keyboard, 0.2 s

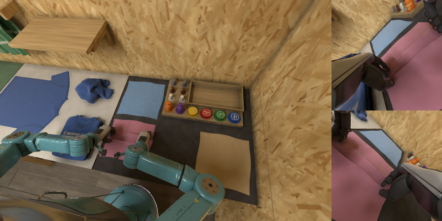R -151 765 220, -1 100 -1, 20 1 98, 19, tips 16 33 124, 21 56 126, 4 78 126. L -343 765 258, 0 100 -1, -19 -1 -98, 22, tips 16 -31 124, 21 -75 125, 4 -60 126. Base. Camera 781, -5 88 48, 100 6 0

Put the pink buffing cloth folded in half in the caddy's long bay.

R> a1 s2 x6 thumb 1 2 0 index 0 -4 -1 middle 0 2 -1 L> a1 s2 x2 thumb 1 -2 0 middle 0 -3 0
